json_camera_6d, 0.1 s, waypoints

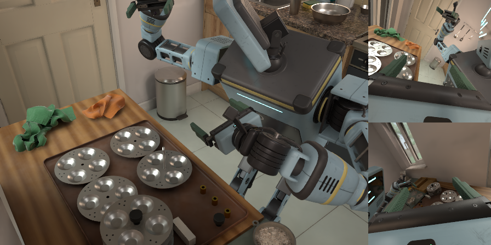R -113 -343 1070, -15 64 -76, -97 3 22, 110. L 77 -18 874, -46 -39 79, 83 -52 23, 110. Base. Camera 796, 0 -81 -59
{"right": {"position": [-0.113, -0.343, 1.070], "rotation": [-0.167, -0.770, -0.616, -0.975, 0.034, 0.222], "gripper": 0.110}, "left": {"position": [0.077, -0.018, 0.874], "rotation": [-0.320, -0.761, -0.564, 0.827, -0.515, 0.226], "gripper": 0.110}, "base": [0.000, 0.000, 0.000]}

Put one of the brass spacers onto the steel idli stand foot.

{"right": {"position": [-0.113, -0.343, 1.070], "rotation": [-0.167, -0.770, -0.616, -0.975, 0.035, 0.221], "gripper": 0.110}, "left": {"position": [0.077, -0.018, 0.874], "rotation": [-0.320, -0.761, -0.564, 0.827, -0.515, 0.226], "gripper": 0.110}, "base": [0.016, -0.049, -0.050]}
